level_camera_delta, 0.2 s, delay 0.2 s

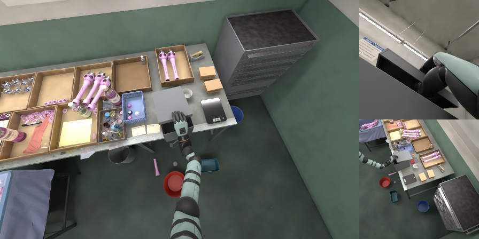R -33 686 301, -27 20 94, -7 -98 19, 0, tips 16 39 120, 21 53 124, 5 53 124, -11 54 121, -30 54 109. Base. Camera 1699, 0 93 36, 100 0 0

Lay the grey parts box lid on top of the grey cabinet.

R495448520495501499500t502520493i499484494m500487495r501493497l500499500 B500500500
